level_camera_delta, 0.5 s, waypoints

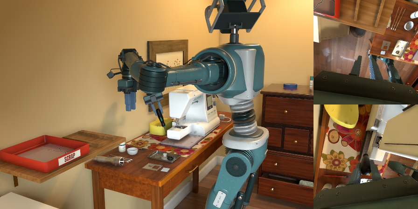R 6 439 1815, 32 95 2, 95 -32 2, 25. L -112 287 1286, 0 100 1, 48 0 88, 24. Base. Camera 1382, 0 21 98, 100 2 0

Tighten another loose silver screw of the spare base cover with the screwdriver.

R503502500541619503475 L500500500500500500501 B500500500
